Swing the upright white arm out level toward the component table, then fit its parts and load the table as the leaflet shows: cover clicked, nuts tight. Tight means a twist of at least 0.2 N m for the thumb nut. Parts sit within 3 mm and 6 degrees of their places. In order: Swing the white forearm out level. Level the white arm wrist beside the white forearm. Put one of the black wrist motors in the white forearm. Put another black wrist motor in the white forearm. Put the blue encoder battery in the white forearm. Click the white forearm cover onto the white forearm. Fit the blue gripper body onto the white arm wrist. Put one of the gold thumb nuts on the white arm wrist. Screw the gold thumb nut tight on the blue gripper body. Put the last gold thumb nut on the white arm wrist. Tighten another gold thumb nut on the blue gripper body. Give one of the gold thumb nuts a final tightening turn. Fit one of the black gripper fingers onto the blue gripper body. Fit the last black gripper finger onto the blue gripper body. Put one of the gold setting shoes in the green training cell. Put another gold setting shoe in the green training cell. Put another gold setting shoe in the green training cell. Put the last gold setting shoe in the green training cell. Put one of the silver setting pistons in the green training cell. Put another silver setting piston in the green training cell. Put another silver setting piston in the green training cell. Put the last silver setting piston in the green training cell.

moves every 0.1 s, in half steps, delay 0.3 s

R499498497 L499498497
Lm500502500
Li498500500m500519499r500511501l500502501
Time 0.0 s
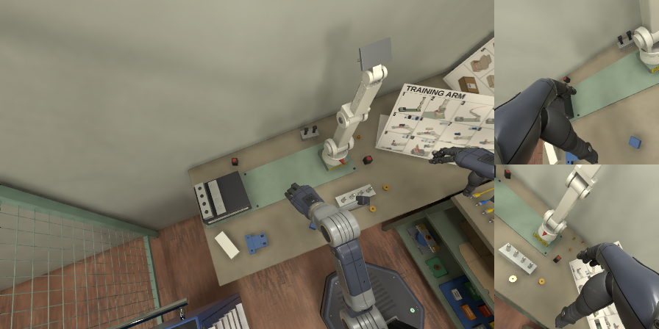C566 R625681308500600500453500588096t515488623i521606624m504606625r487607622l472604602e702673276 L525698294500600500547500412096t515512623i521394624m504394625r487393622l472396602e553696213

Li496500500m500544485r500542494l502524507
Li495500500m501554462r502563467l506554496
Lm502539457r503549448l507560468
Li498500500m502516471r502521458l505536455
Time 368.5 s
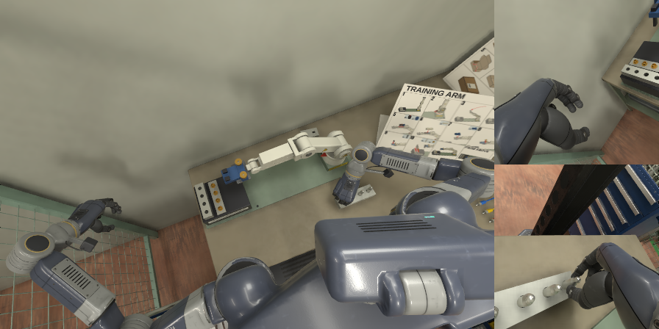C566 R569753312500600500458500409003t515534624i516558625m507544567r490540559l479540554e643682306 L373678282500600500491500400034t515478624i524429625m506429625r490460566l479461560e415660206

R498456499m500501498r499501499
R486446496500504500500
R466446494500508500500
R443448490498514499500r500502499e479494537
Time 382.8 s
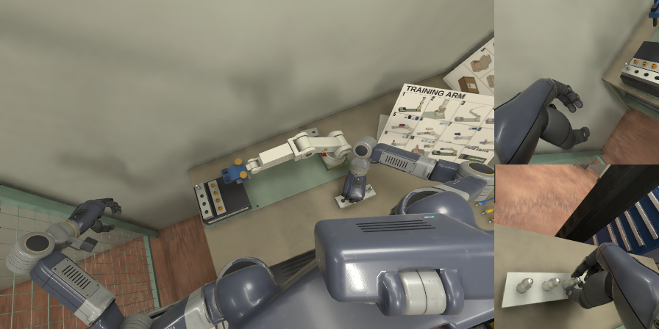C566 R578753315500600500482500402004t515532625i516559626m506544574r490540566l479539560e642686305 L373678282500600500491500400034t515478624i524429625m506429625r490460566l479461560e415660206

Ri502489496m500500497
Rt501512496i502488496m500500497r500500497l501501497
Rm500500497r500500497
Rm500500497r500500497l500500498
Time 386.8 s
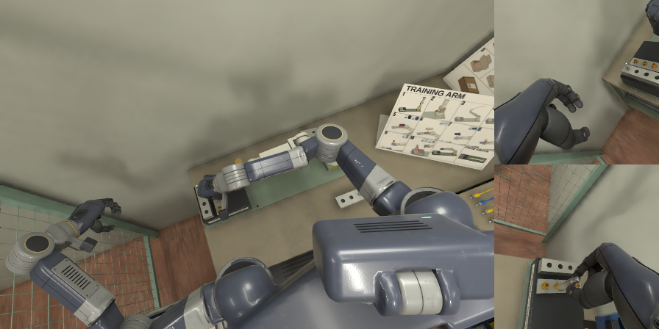C566 R440711307501600501402501519003t515533624i516558626m507545563r490543556l478542551e539670330 L373678282500600500491500400034t515478624i524429625m506429625r490460566l479461560e415660206

R448546529501524503500e456500450
R471536520501514503500
R492524514504506502500
R502512510
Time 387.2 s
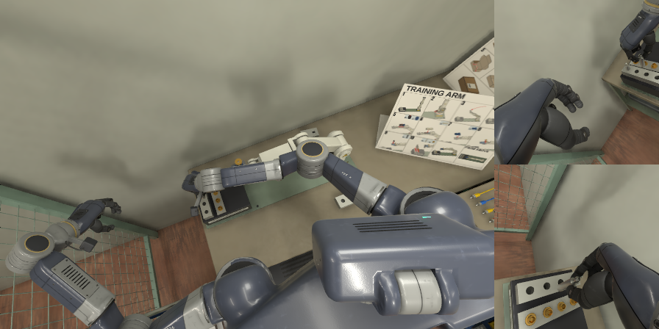C566 R426720314501600499407501538003t515533624i516558626m507545563r490543556l478542551e529671321 L373678282500600500491500400034t515478624i524429625m506429625r490460566l479461560e415660206

hold
hold
hold
hold
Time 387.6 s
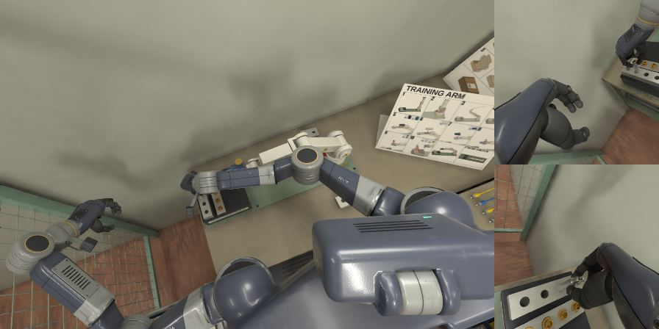C566 R423725316500600500409500542003t515533624i516558626m507545563r490543556l478542551e525671317 L373678282500600500491500400034t515478624i524429625m506429625r490460566l479461560e415660206

hold
hold
R505498498
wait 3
R504498500498500504500
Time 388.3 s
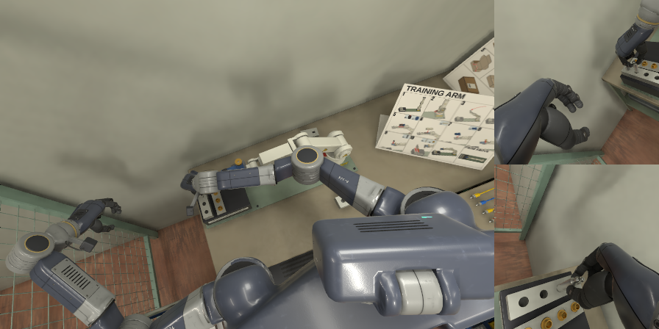C566 R423725316500600500409500542003t515533624i516558626m507545563r490543556l478542551e526671317 L373678282500600500491500400034t515478624i524429625m506429625r490460566l479461560e415660206

R505498502498500505500
R507500505498500505500
R505504504498500505500
R504506502
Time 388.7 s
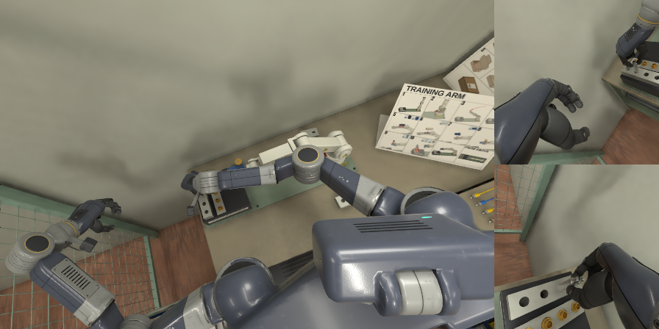C566 R423725316498600499409499542003t515533624i516558626m507545563r490543556l478542551e527672318 L373678282500600500491500400034t515478624i524429625m506429625r490460566l479461560e415660206

R503508499
R503508499
R503508499502500501500
R503508499
